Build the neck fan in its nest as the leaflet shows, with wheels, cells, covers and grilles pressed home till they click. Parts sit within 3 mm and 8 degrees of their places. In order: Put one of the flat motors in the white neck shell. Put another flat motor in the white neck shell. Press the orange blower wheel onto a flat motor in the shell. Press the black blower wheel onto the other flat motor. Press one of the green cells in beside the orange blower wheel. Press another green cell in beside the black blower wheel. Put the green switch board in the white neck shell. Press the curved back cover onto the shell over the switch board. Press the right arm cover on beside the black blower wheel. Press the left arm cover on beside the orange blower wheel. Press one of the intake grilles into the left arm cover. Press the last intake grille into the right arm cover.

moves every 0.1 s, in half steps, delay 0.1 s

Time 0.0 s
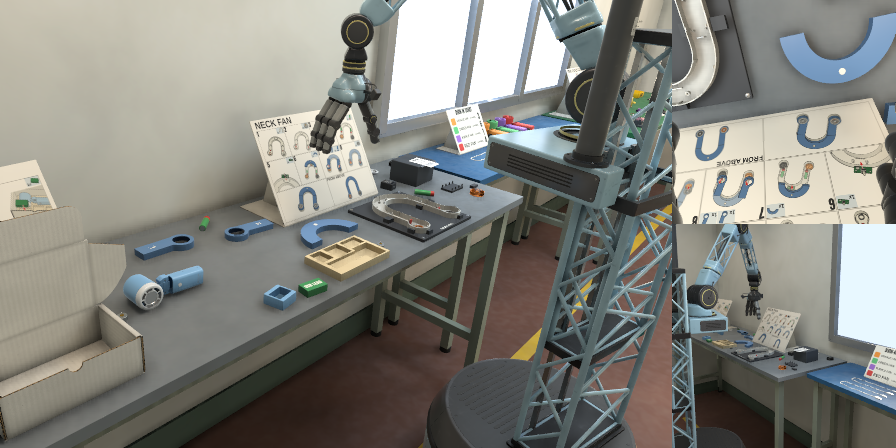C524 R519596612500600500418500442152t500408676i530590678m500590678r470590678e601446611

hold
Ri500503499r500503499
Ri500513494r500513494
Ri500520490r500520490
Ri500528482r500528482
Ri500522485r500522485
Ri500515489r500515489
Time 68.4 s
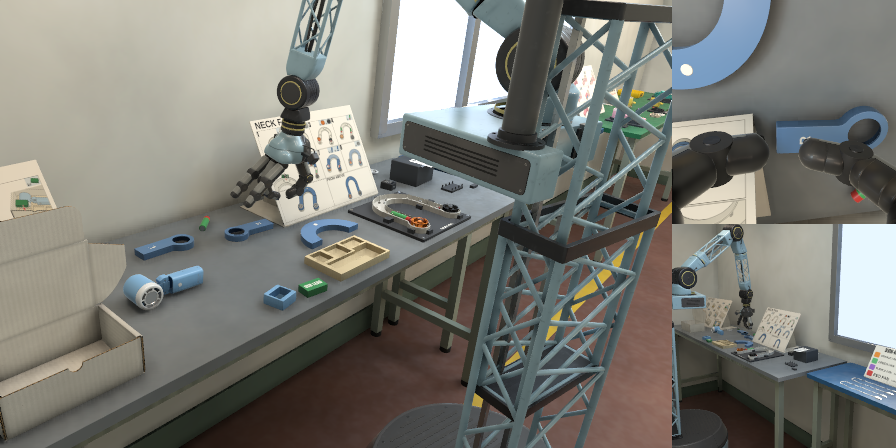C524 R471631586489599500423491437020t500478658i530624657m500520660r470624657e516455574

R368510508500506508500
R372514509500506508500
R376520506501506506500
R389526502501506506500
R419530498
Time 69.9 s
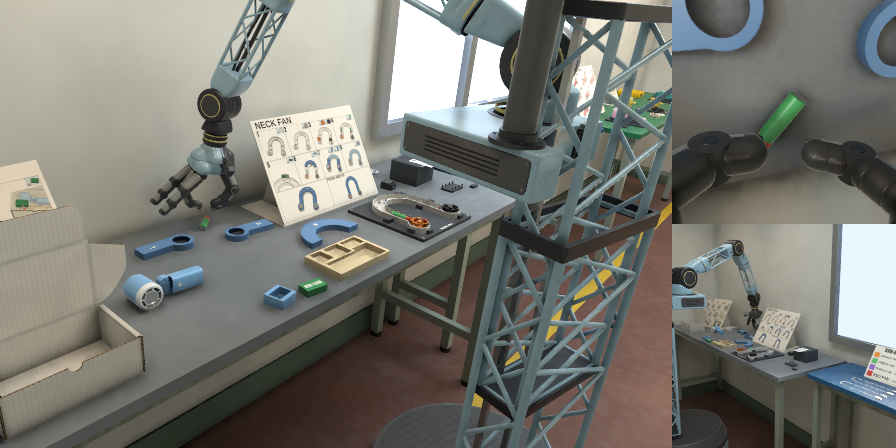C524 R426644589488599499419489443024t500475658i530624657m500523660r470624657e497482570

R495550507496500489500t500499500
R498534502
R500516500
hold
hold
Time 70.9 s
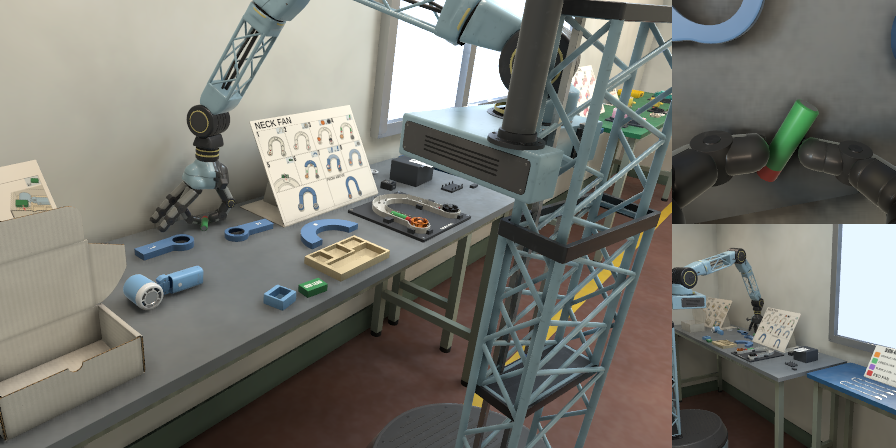C524 R425654590494600496418493443018t500478658i530624657m500520660r470624657e494491572

Rt500501499i500493506m500497498r500494505
Rm500497499r500493506
Rt500501500i500502498m500500501r500502498
Ri500504497m500499500r500503497
Ri500499501r500499501
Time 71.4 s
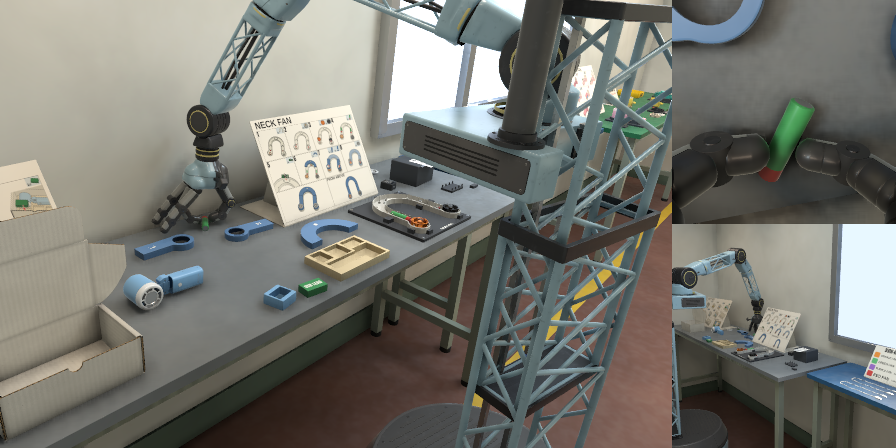C524 R425653590494600496418493443017t500478657i530622659m500518659r470622659e494491572

Rt500502500i500494505m500498500r500493505
Ri500495504r500492506
Ri500496503r500494505
Ri500497502m500497499r500495503
Ri500496503r500496503
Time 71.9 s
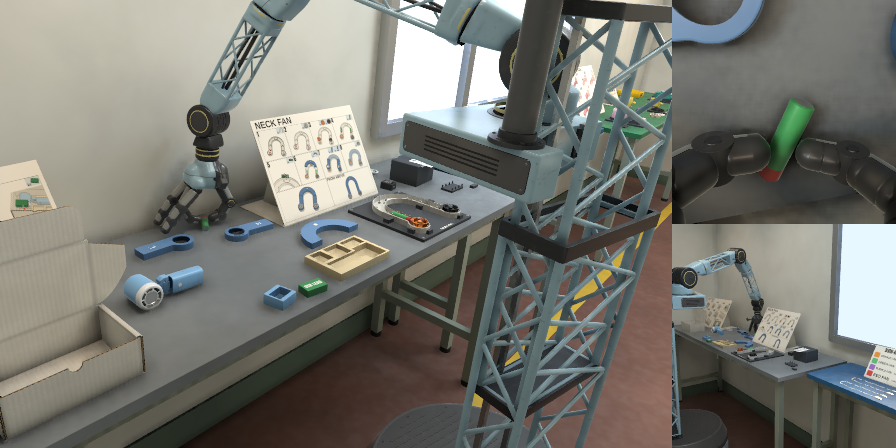C524 R425653590494600496418493443016t500479658i530616664m500518660r470614666e494491572

Rt500502499i500496503r500498501
Ri500496503r500499501
hold
hold
Rt500502499m500497499
Rt500503499i500498501m500496498r500497502
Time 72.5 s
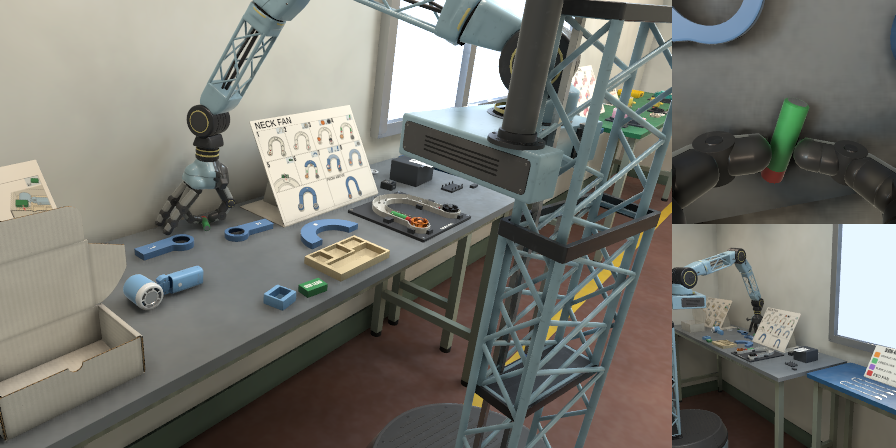C524 R425653590494600496418493443014t500479657i530611668m500517659r470611668e494491572

Ri500497502r500495503
Rt500503499i500496503m500497499r500495503
Ri500495503r500495503
Ri500496502r500495502
R502496500i500499501r500496502
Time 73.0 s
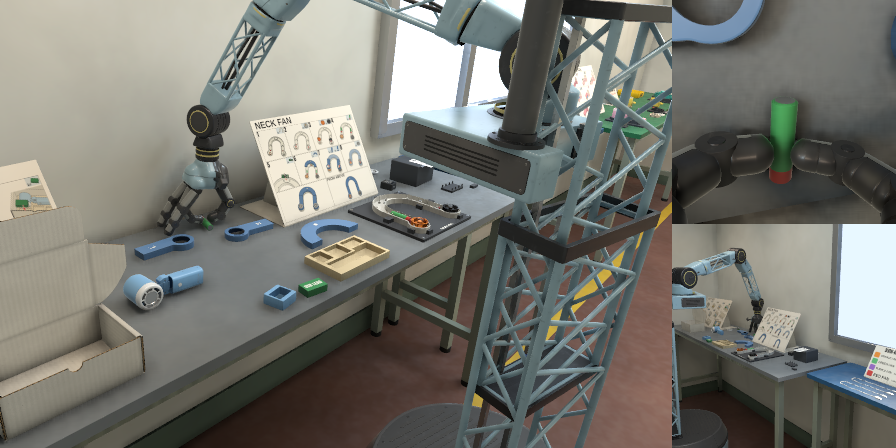C524 R425653590494600496418493443010t500481657i530606671m500515659r470605671e494491572

R506482499500502500500i500498501r500497501
R516464499500506500500i500498501m500497499
R548452493500516500500i500502499r500501500
R584450486500528500500i500501499
R613454478500546498500t500502499i500501499m500497499r500502499
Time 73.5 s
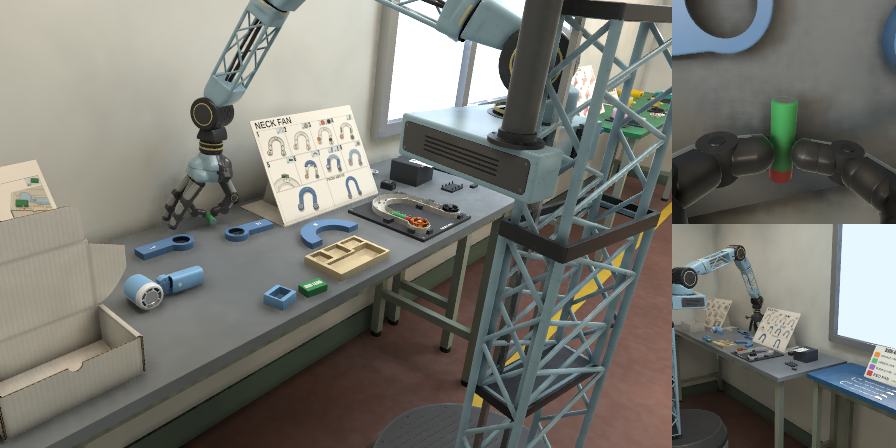C524 R432646589494600497414493450010t500481657i530606671m500515659r470602673e498479570

R624460470500558498500i500503498
R627466464498564498500i500501499r500501499
R629470465498564498500t500503499i500499500
R631472469499564496500i500499500
R630474471499564496500i500499500r500501500
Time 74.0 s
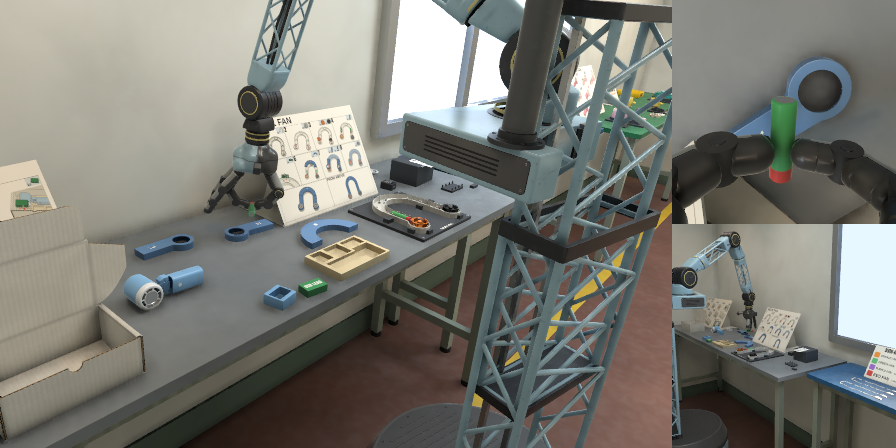C524 R465637582493600500400493501010t500481657i530605671m500515659r470604672e507458563

R631476479499564496500
R634478492499564496500
R636484505498564498500
R633488516498564498500
R627494529498562498500
